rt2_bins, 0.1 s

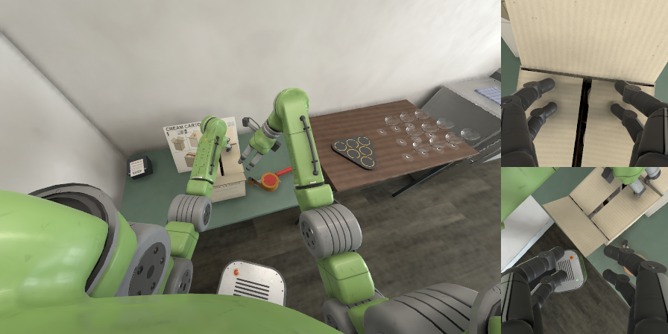R 471 99 439, -7 42 -90, 96 -23 -18, 50, tips 18 -33 146, 18 33 147, -18 33 147, -18 -34 147. L 620 298 275, 35 21 -91, 52 -85 1, 76, tips 18 46 146, 18 -46 146, -18 -46 147, -18 46 147. Base. Head 12 55. Camera 104 15 926, 56 12 -82, 21 -98 0

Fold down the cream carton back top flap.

0 110 129 119 122 125 109 154 128 128 128 128 128 128 128 128 128 128 128 128 128 128 128 128 128 128 100 128 128 128 128 128 128 128 128 128 128 128 128 128 128 128 128 128
